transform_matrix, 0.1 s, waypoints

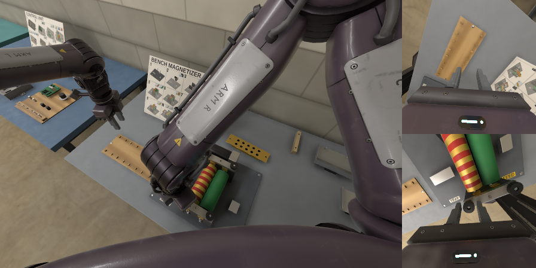R 274 40 979, 0 0 -100, -82 -57 -1, 36. L 589 269 1002, 0 0 -100, 98 -19 0, 36. Base. Camera 130 -7 1508, 58 -7 -81, -12 -99 0
right matrix: 0.572 -0.820 0.005 0.274 -0.820 -0.572 0.003 0.040 0.000 -0.005 -1.000 0.979; gripper: 0.036
left matrix: 0.193 0.981 -0.002 0.589 0.981 -0.193 0.000 0.269 0.000 -0.002 -1.000 1.002; gripper: 0.036
base: 0.000 0.000 0.000

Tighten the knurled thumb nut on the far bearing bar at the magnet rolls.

right matrix: 0.564 -0.826 0.004 0.273 -0.826 -0.564 0.002 0.040 0.000 -0.004 -1.000 0.979; gripper: 0.000
left matrix: 0.193 0.981 -0.002 0.589 0.981 -0.193 0.002 0.269 0.001 -0.002 -1.000 1.002
base: 0.000 0.000 0.001
